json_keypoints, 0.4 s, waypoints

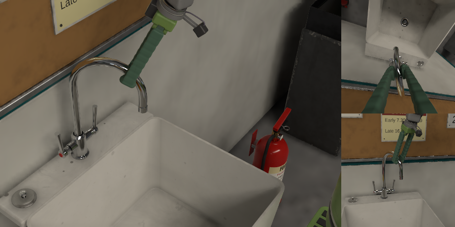R 228 -703 1180, 19 -38 -90, 90 44 0, 20. Camera 1077 23 2008, -62 -44 -65, -60 80 3
{"arm": {"points": [206.1, -657.3, 1288.2, 210.3, -712.2, 1179.7, 246.6, -694.5, 1179.6]}}

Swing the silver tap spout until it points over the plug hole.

{"arm": {"points": [262.9, -638.2, 1289.4, 253.0, -691.4, 1180.6, 290.3, -684.6, 1180.6]}}
